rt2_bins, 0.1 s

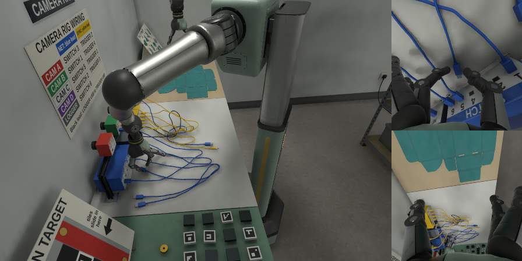R 516 -276 337, -1 1 -100, -91 -42 0, 126, tips 0 -76 145, 23 102 129, 0 74 147, -23 102 129. L 356 413 35, 1 0 -100, 33 94 0, 24, tips 0 21 144, 23 -102 129, 0 -20 147, -23 -98 133. Base. Camera -209 936 791, 38 -69 -62, -90 -44 -5

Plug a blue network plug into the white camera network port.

0 128 128 128 128 128 128 0 128 128 128 128 128 128 128 128 128 128 128 128 128 128 125 128 128 128 208 128 128 128 128 128 128 128 128 128 128 128 128 128 128 128
